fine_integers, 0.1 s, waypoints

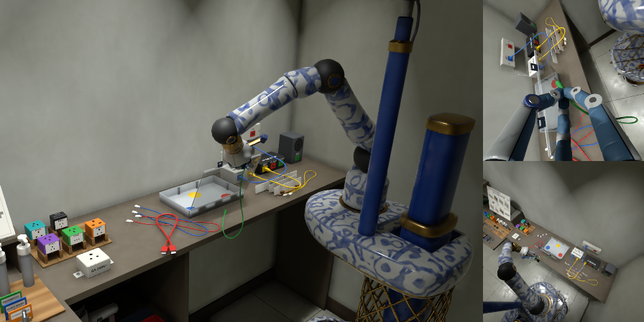R 325 305 1038, 37 -65 -66, -44 50 -74, 0, tips 0 -6 148, 7 4 148, -6 4 148. Base. Camera -658 1169 1556, 71 -61 -36, -64 -77 5
32494,30472,103821,-8664,25877,-12126,0,0,-646,14779,710,387,14816,-600,397,14846,0,0,0

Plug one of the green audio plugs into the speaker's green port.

32344,29913,107574,-7345,25632,-14257,39,0,-114,14510,-57,-45,14376,156,-53,14405,-26,-4,0
